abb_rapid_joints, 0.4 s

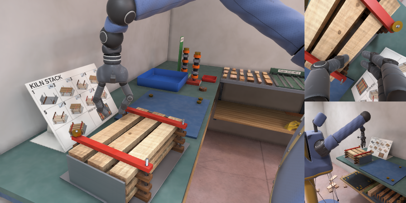R joints 122 5 -114 95 -66 30 135, 727 144 1038, 0 0 -100, 70 71 0, 34, tips 0 -29 176, 15 28 178, -15 28 178. Torso joints 623. Base. Camera 193 617 1372, 55 -74 -39, -79 -61 5
MoveAbsJ [122.0,4.6,-113.6,94.9,-66.3,29.6,134.6], vmax, fine, tool0;
g_MoveTo 34.2;
Set_thumb [0.0,-29.1,176.5];
Set_index [15.2,27.6,177.7];
Set_middle [-15.2,27.6,177.8];
Set_torso [622.9];
Set_base [0.0,0.0,0.0];

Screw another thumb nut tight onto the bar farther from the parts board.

MoveAbsJ [123.1,13.7,-116.1,103.0,-65.9,27.2,117.1], vmax, fine, tool0;
g_MoveTo 34.6;
Set_thumb [0.0,-29.7,176.4];
Set_index [15.2,28.0,177.9];
Set_middle [-15.2,27.5,177.8];
Set_base [-0.1,0.0,0.0];
